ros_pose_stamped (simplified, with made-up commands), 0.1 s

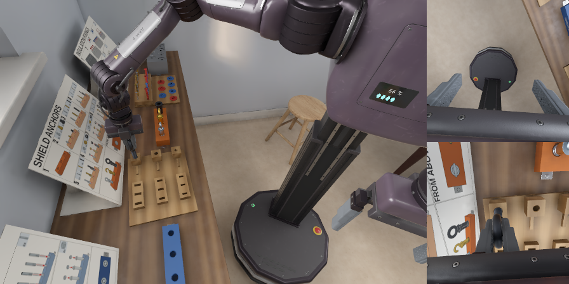R 211 -676 108, 0 0 -100, -62 79 0, 11. L 376 -20 384, 0 0 -100, 0 -100 0, 110. Base. Camera 593 -226 730, -63 -22 -75, -39 92 5
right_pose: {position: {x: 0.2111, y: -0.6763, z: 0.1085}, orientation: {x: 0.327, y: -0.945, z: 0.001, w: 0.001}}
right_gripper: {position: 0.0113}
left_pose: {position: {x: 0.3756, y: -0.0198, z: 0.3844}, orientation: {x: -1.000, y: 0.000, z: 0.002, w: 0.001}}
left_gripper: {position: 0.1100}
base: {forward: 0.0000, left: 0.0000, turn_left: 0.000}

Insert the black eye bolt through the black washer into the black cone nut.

right_pose: {position: {x: 0.2114, y: -0.6757, z: 0.1314}, orientation: {x: 0.327, y: -0.945, z: 0.001, w: 0.001}}
right_gripper: {position: 0.0004}
left_pose: {position: {x: 0.3753, y: -0.0195, z: 0.3845}, orientation: {x: -1.000, y: 0.000, z: 0.001, w: 0.001}}
